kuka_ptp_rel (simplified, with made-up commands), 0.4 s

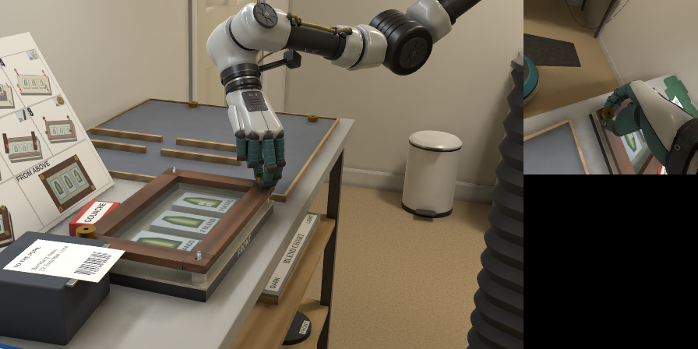R joints 45 21 57 52 -96 -75, 565 -322 69, -1 0 -100, 34 94 0, 20, tips 15 29 124, 23 64 126, 6 65 125, -10 40 66, -21 39 59. Torso joints 389. Base. Camera 1235 373 434, -65 -68 -35, -73 68 3

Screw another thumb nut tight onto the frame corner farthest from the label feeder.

PTP_REL {A1 -15.29, A2 -0.59, A3 23.56, A4 -13.13, A5 15.52, A6 42.12}
GRIP(0.9)
SET_thumb({thumb_x 3.1, thumb_y 18.3, thumb_z -9.9})
SET_index({index_x -1.0, index_y -11.9, index_z -4.8})
SET_middle({middle_x -0.8, middle_y -10.3, middle_z -4.4})
SET_ring({ring_x 0.0, ring_y 0.0, ring_z -4.5})
SET_little({little_x 0.7, little_y 0.7, little_z -3.9})
